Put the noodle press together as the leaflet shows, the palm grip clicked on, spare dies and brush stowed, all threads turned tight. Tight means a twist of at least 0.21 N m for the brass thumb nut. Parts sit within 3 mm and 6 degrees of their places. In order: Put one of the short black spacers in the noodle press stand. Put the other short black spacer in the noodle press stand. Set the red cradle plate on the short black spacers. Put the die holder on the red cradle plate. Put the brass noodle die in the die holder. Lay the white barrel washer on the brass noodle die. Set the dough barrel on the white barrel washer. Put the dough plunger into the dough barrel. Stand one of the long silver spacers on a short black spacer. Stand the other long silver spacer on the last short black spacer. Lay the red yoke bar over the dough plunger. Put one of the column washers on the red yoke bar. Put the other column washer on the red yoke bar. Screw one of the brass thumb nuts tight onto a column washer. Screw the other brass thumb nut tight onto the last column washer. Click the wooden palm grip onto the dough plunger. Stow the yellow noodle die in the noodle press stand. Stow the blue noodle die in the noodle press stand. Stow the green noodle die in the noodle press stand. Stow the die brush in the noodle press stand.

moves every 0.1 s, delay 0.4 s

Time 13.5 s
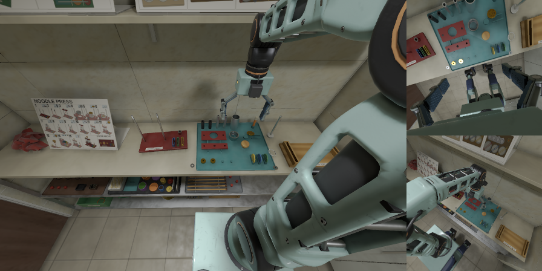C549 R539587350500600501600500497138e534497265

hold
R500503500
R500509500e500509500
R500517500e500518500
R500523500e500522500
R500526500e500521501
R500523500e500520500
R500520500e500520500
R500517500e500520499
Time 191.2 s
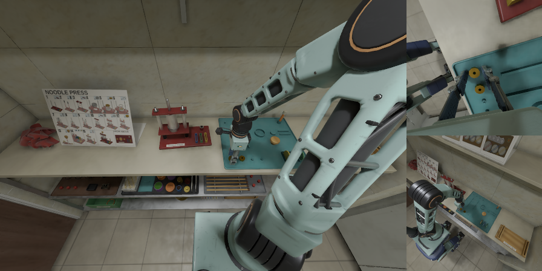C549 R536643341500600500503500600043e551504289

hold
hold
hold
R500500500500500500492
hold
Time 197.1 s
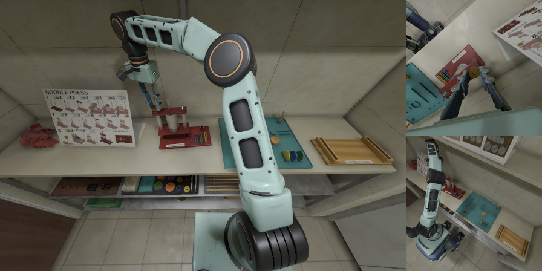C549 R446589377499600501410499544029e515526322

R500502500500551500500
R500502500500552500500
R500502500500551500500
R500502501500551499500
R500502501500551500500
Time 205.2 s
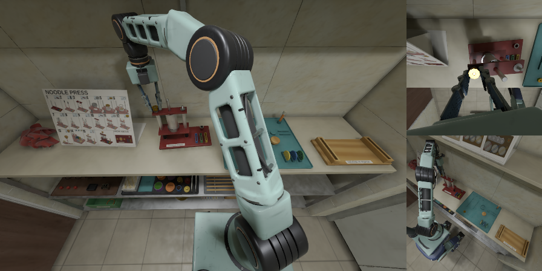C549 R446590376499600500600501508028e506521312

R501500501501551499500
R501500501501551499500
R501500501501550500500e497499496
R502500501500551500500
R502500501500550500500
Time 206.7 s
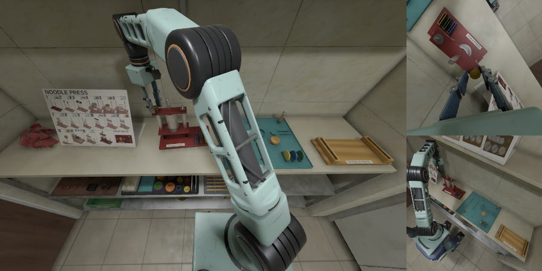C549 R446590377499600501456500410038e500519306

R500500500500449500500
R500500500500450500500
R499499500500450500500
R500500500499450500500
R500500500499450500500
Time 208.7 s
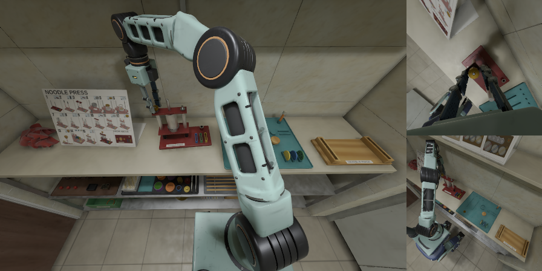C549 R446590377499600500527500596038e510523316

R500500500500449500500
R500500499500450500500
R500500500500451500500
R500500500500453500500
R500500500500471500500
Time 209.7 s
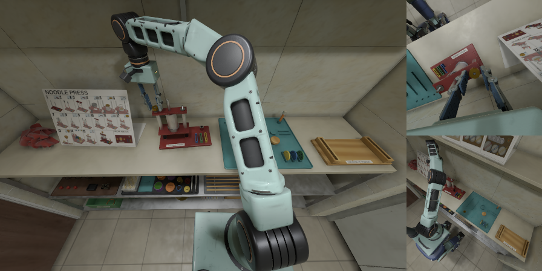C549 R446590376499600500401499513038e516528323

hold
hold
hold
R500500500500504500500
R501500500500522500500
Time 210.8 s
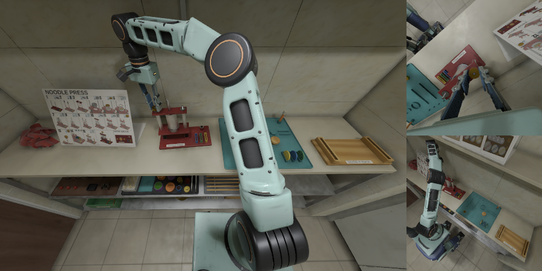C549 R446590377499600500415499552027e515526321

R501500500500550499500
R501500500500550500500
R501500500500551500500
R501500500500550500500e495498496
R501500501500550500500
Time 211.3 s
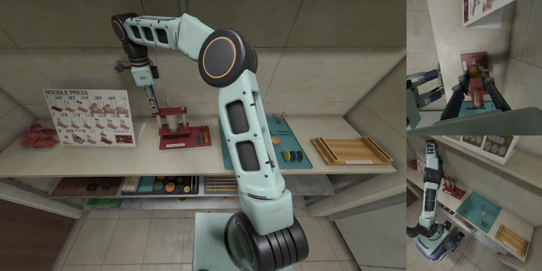C549 R446590376499600500485500599027e512524318

R501500501500550500500
R501500501500551500500
R501500501500551500500
R501500501500550500500
R501500501500550500500
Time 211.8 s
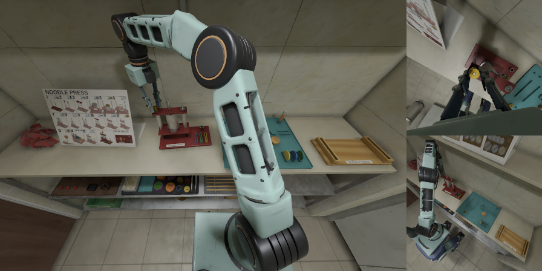C549 R446590376499600500573500568027e509522315

R501500501500551499500
R501500501500551499500
R501500501501550499500e497498496
R501500501501550500500
R502500501500550500500
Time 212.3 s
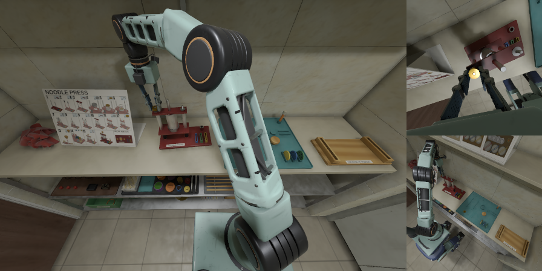C549 R446590376499600500598501479027e506520311

R502500501500550500500
R502500501501551499500
R502500501500551499500
R502500501500547499511
R502500500501529499500
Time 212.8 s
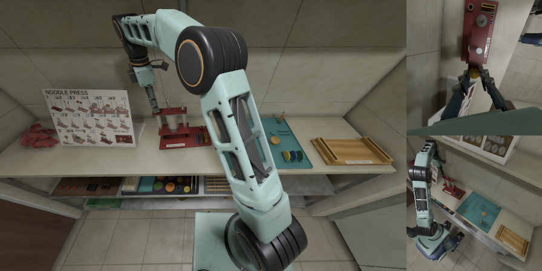C549 R446590376499600500538501408027e503519309

R501500500501510499500
R499500500500501500500
hold
hold
hold
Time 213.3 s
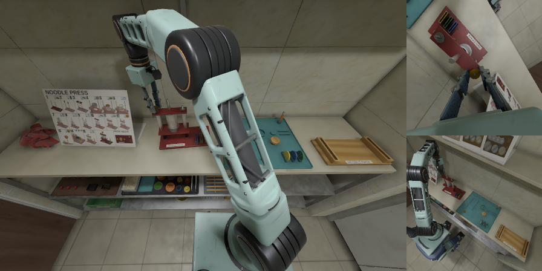C549 R446590377500600501458501409035e499519306

R500500499500479500500
R500500500500457500500
R500500500500450500500
R500500500500449500500
R500500500500449500500
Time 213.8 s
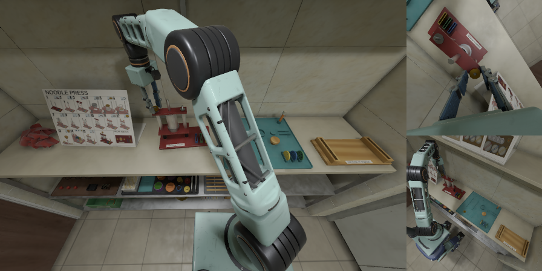C549 R446590377500600501461501408038e500519306

R500500500500450499500
R500501499499449499500
R500500500499449500500
R500500501500450500500e509503508
R499500500500450500500
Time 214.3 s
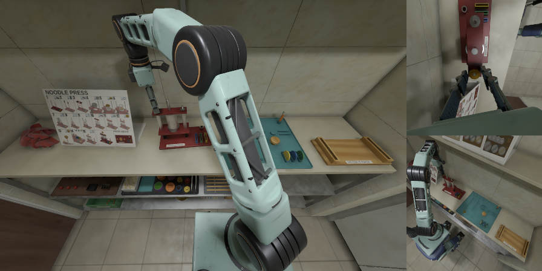C549 R446590377499600501552501414038e503519309

R500500500499451500500
R500500500500449500500
R500500500500449500500
R500500499500449500500
R500501500500450500500
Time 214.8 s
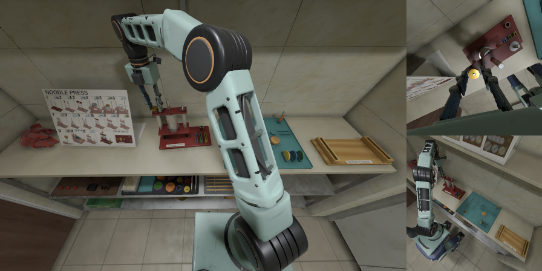C549 R446590377500600501600501494038e507521313

R500500500500450500500
R500500500500449499500
R500500500500449499500
R500500500499450500500
R500500500499450500500
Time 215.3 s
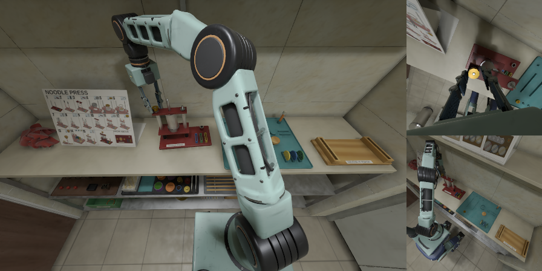C549 R446590376499600501569500572038e509522315

R500500500500450500500e507506509
R499500500500450500500
R500500501500450500500
R500500500500450500500
R500500500500449500500
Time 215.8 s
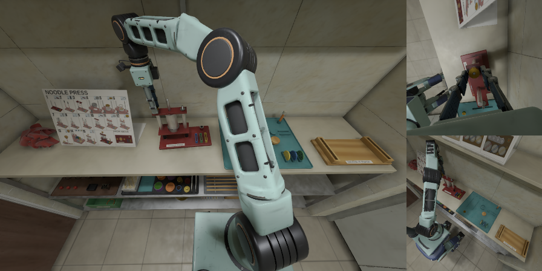C549 R446590376500600500479500598038e512524318

R500500500500453500500
R500500500500471500500
hold
hold
R500500500500500500485
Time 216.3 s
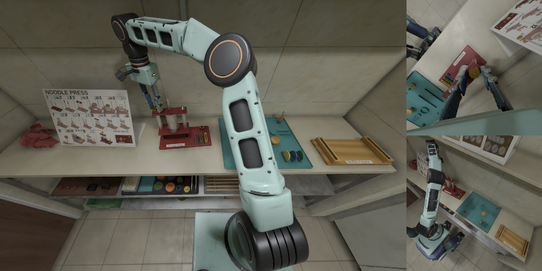C549 R446590377500600500408500538038e515527322

hold
hold
hold
hold
hold
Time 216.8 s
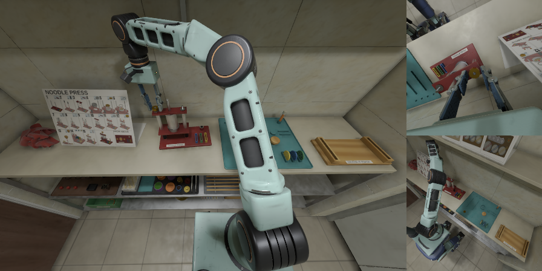C549 R446590377500600500401500513036e516528323

R500500500500504500494
R500500500500522500500
R501500500500541500500
R501500500500549500500e497496495
R500500500500550499500
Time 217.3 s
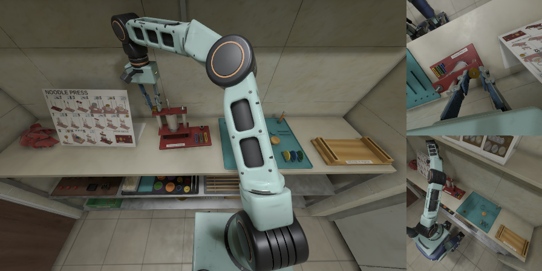C549 R446590377499600500401499515028e516528323

R500500500500550499500
R500500500501551500500
R500500500501551500500
R500500500500550500500
R499500500500551500500
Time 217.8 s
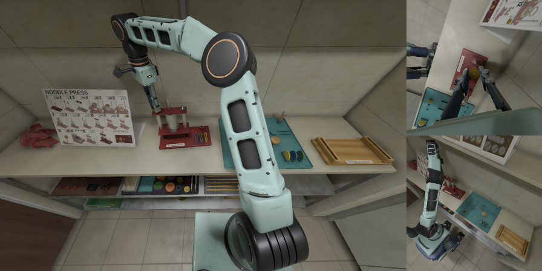C549 R446590377500600500449500586028e513525320

R499500500500550500500
R500500501500550500500e497497496
R500500501500551500500
R500500501501551500500
R500500501501550500500
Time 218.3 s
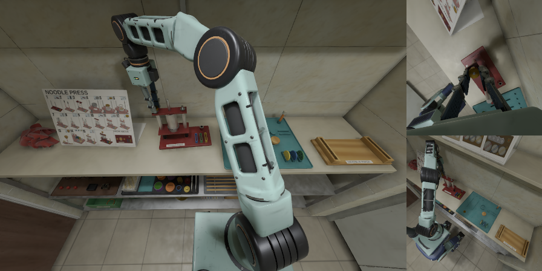C549 R446590376500600500542500591027e510522316

R500500502501551500500
R501500502501551500500
R501500502501550500500
R501500502501550500500
R501500502501550500500
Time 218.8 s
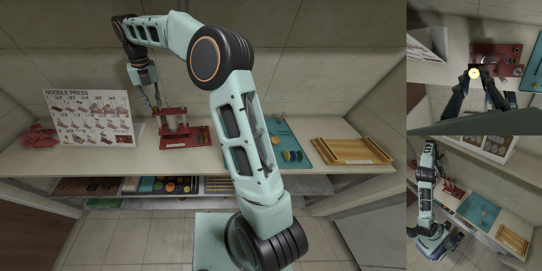C549 R446591376500600500596500527027e508521313

R502500502501550500500
R502500502501551500500e497499496
R502500502501551500500
R503500501501551500500
R503500501500550499500
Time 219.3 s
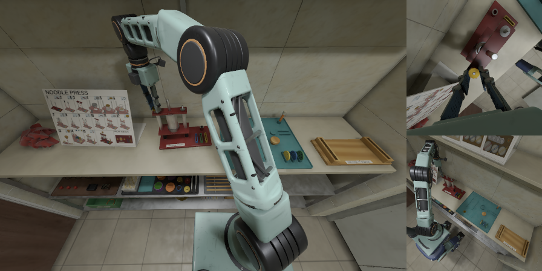C549 R446591376499600500570501429027e503520309

R503500501500550499500
R503500501500547499511
R503500500500529499500
R501500500501510499500
hold
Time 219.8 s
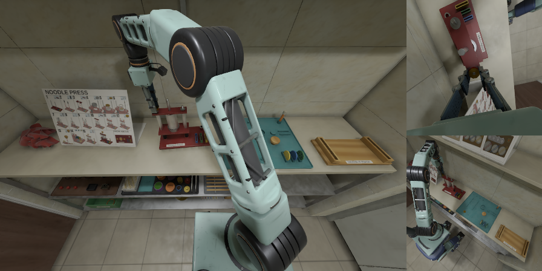C549 R445591376499600500481500402027e500519307

R500500500500500500500
hold
hold
hold
R500500500500477500500
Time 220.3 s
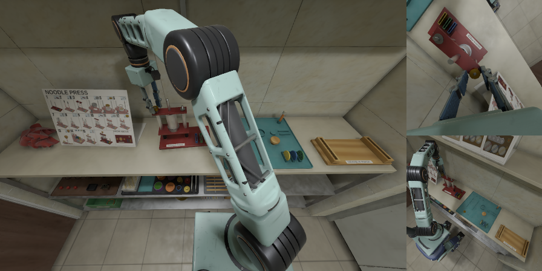C549 R446590377500600501456501410038e499519306

R500500500500454500500
R500500500500446500500
R500500499500445500500
R500501499500445500500
R500500500500445499500
R500500500499446499500
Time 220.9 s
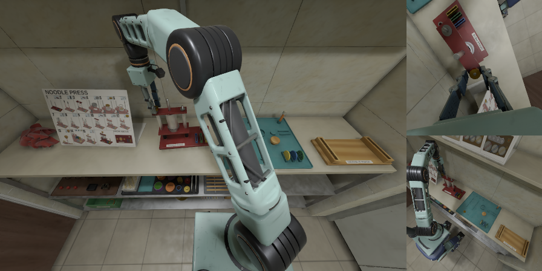C549 R446590377499600501499501400038e501519307

R500500500499447500500e509503509
R500501501500446500500
R500500501500446500500
R499500500499446500500
R500500500500446500500
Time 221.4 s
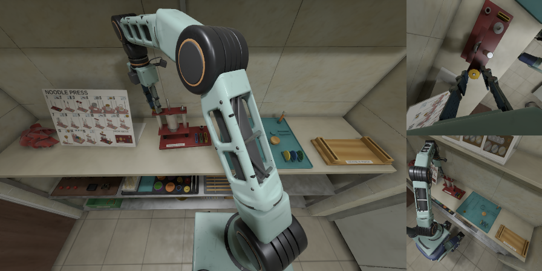C549 R446590376500600501580501440038e504520310

R500500500500446500500
R500500499500446500500
R500501500500447500500
R500500500500445499500
R500500500500446499500e507506510
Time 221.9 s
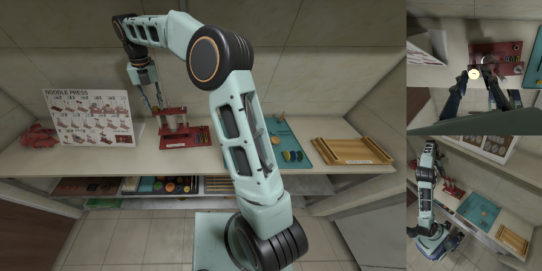C549 R446591377499600501588500548038e508521314

R500500500500446500500
R501500500499446500500
R499500499500446500500
R499500500500446500500
R500500500500449500500
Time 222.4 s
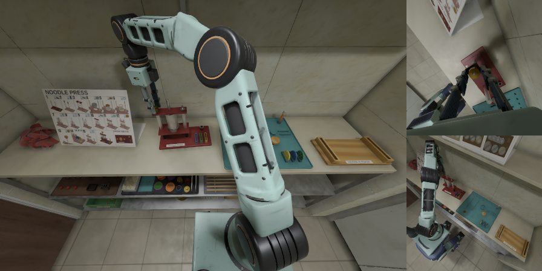C549 R446591377500600501504499600038e512524318

R500500500500470500500
R500500500500490500500
hold
R500500500500500500485
hold
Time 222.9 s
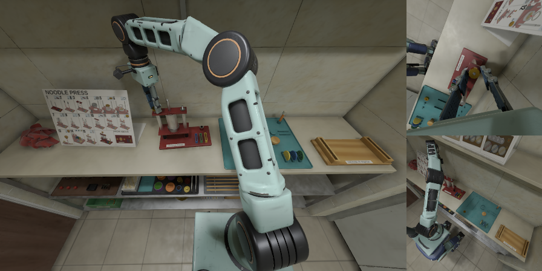C549 R446591376499600501423499564038e515526321

hold
hold
R500500500500504500500
R500500500500523500493
R500500500500544500504
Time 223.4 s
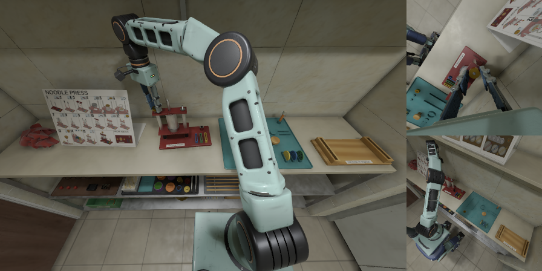C549 R446591377499600501418499557029e515526321

R500500500500553500500
R500500500500553500500e495497495
R500500500500554500500
R500500500500554500500
R500500500500554500500
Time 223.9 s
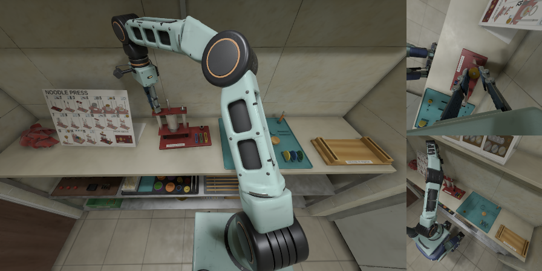C549 R446591377499600501442499582029e513525320

R500501501500554500500
R500501501500554500500
R500501501500554500500
R500501501500554500500
R501501501500554500500
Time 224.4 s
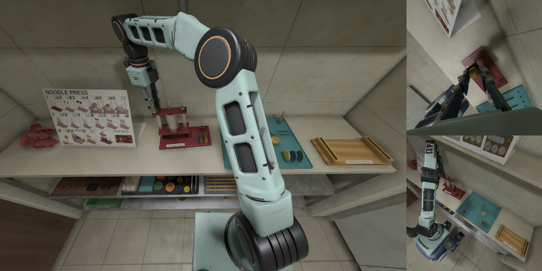C549 R446591376499600500550500587029e509522315

R501501501501554500500e496497495
R501501501501554500500
R501501501500554500500
R501501501500554500500
R502501501500554499500
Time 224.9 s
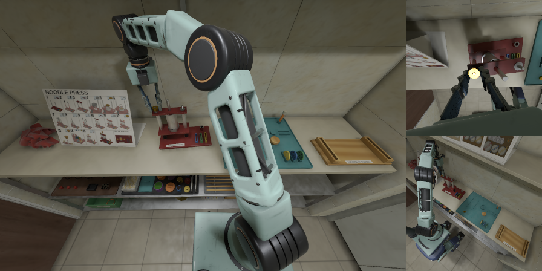C549 R446591376499600500600501502029e506520312

R502501501500554499500
R502501501500555499500
R502501501500555499500
R502501501501554499500
R502500501501550499510
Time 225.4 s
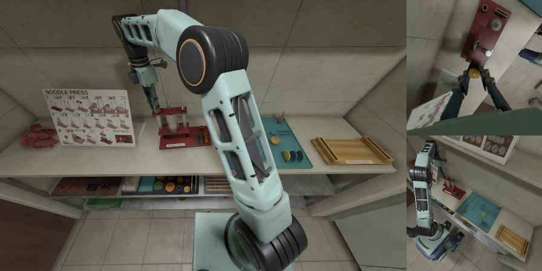C549 R446591376499600500553501415029e502519309

R502500500500532500509
R501500500500511500500
hold
hold
hold
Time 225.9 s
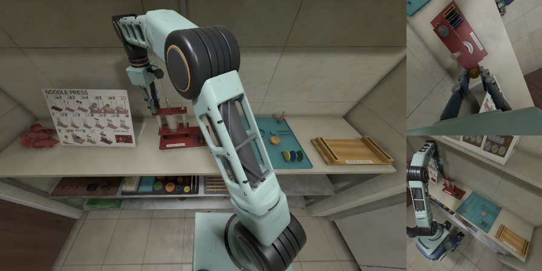C549 R446591377499600501460500408034e499519306

R500500500500478500500
R500501500500457500500e508500506
R501501500500450500500
R500500500500450500500
R499499499500450500500
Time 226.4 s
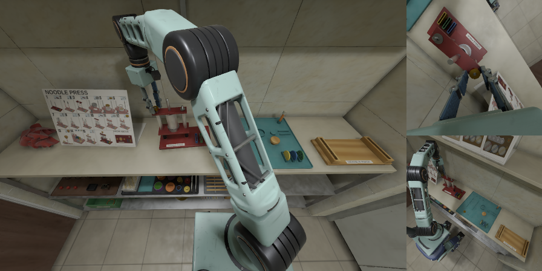C549 R446591377499600501456500410038e499519306

R500500500500450500500
R501501500500450500500
R500501500500450499500
R500500500500450499500
R499500500499450500500
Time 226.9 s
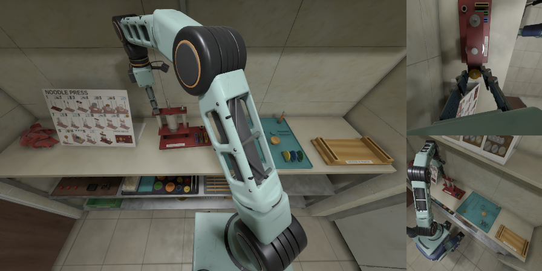C549 R446591376499600501552501415038e503519309

R500500500499450500500
R500500500500449500500e508503508
R500500500500450500500
R501500501500451500500
R500500500500451500500
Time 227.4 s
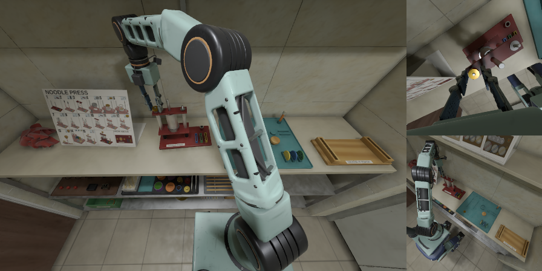C549 R446591376499600501599501484038e505520311

R500500499500449500500
R500500500500450499500
R499500500500450499500
R499500500500450500500
R500500500499454500500
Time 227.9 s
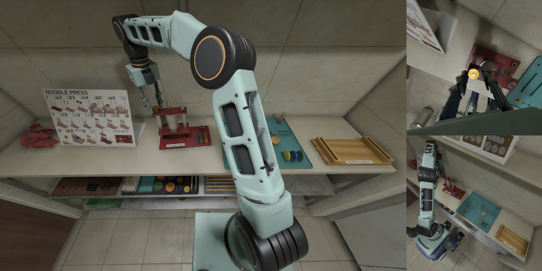C549 R446591377499600501562500579038e510522315

R501500500500472500500
R500500500500490500500
hold
R500501500500500500482
R500501500500501500500
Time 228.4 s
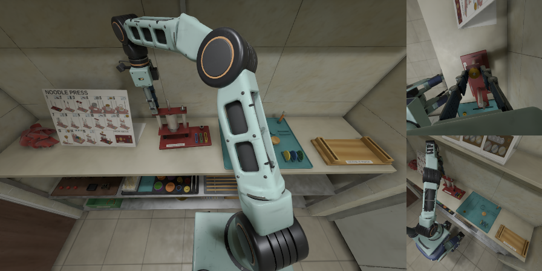C549 R446591376500600500477500597038e512524318

hold
hold
hold
hold
R500500500500502500500
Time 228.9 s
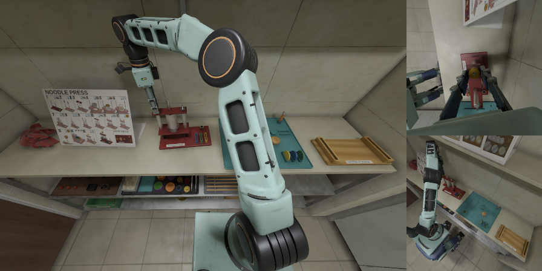C549 R446591376500600501474499597031e512524318

R500500500500515500500e500501501
R500500500500530500500
R500500500500536500500
R500500500500535500500
R500500500500529500500
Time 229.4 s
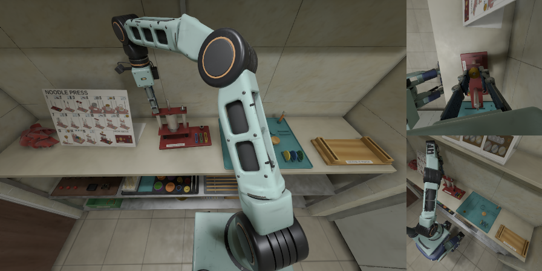C549 R446591376500600501475499597028e512524318

R500500501500523500500
R500500501500520500500
R500500501500519500500
R500500501500519500500
R500500501500519500500
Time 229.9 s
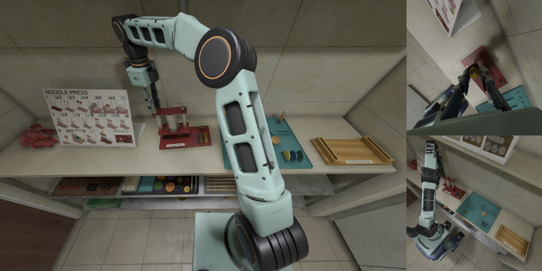C549 R446591376500600500533500594028e511523316

R500500501501519500500
R500500501501519500500
R501500501500519500490
R501500501500519500500
R501500501500519500500
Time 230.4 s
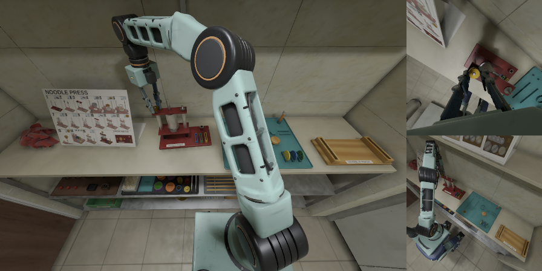C549 R446591376500600500568500573028e509522315

R501500501500519500500
R501500501500520500500
R501500501500519500500
R501500501500519500500
R501499501500520500500
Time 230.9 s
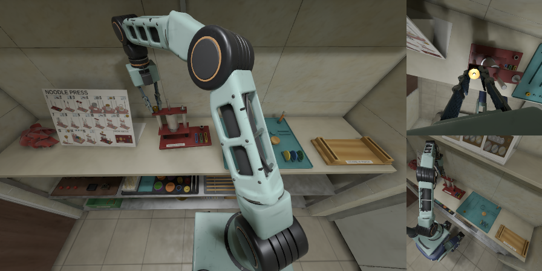C549 R446591376500600500588500547026e508521314

R501499501500520500500
R501499501500519500500
R501499501500519500500
R501499501501520500500
R501499500501521500500e501498499
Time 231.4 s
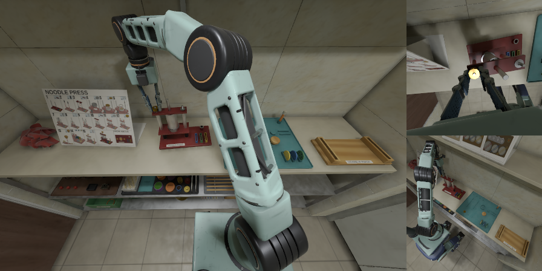C549 R446591376500600500600500508026e506521312

R501499500500521500500
R501499500500521500500
R501500500500521500500
R501500500500521500500
R501500500500519500500
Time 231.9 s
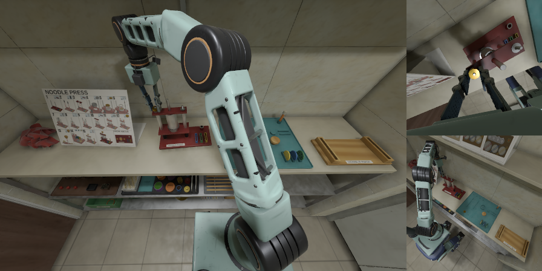C549 R446591376499600501596501473027e506520311

R501500500500512500500
hold
hold
R500499499
R500498498500502500510
